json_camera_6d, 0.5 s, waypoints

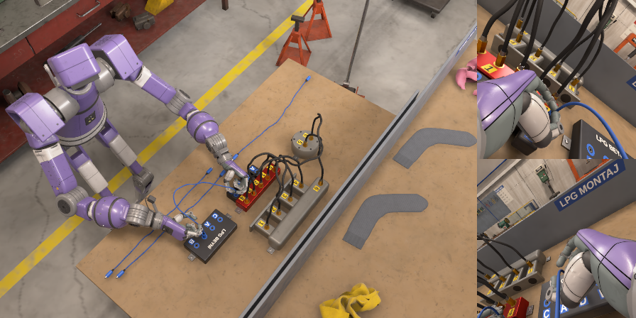R -141 226 1663, 80 -18 57, 51 71 -48, 9, tips 18 30 106, 18 64 108, 6 43 74, -10 40 66. L -12 141 1785, -14 98 -15, -99 -15 -2, 0, tips 17 -39 105, 19 -53 107, 7 -45 63, -10 -42 56. Base. Camera 1639, -3 -55 -84
{"right": {"position": [-0.141, 0.226, 1.663], "rotation": [0.323, -0.675, -0.663, 0.509, 0.715, -0.480], "gripper": 0.009, "thumb": [0.018, 0.030, 0.106], "index": [0.018, 0.064, 0.108], "middle": [0.006, 0.043, 0.074], "ring": [-0.010, 0.040, 0.066]}, "left": {"position": [-0.012, 0.141, 1.785], "rotation": [0.040, -0.148, -0.988, -0.989, -0.145, -0.018], "gripper": 0.000, "thumb": [0.017, -0.039, 0.105], "index": [0.019, -0.053, 0.107], "middle": [0.007, -0.045, 0.063], "ring": [-0.010, -0.042, 0.056]}, "base": [0.000, 0.000, 0.000]}

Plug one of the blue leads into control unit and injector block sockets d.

{"right": {"position": [-0.140, 0.226, 1.664], "rotation": [0.324, -0.675, -0.663, 0.508, 0.715, -0.480], "gripper": 0.009, "thumb": [0.017, 0.029, 0.106], "index": [0.017, 0.064, 0.107], "middle": [0.006, 0.043, 0.073], "ring": [-0.010, 0.040, 0.067]}, "left": {"position": [-0.010, 0.135, 1.795], "rotation": [0.041, -0.144, -0.989, -0.989, -0.146, -0.020], "gripper": 0.000, "thumb": [0.021, -0.059, 0.092], "index": [0.023, -0.034, 0.093], "middle": [0.007, -0.045, 0.063], "ring": [-0.010, -0.042, 0.056]}, "base": [0.000, 0.000, 0.000]}
